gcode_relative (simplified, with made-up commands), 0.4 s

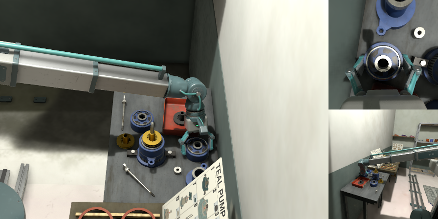R 917 9 -23, 10 -41 -91, -97 -25 0, 86. Base. Camera 745 -977 1252, 3 68 -73, 100 0 4

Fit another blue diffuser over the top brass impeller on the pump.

G91 G1 X0.4 Y0.3 Z21.2 A0.0 B0.0 C0.0 S76.8
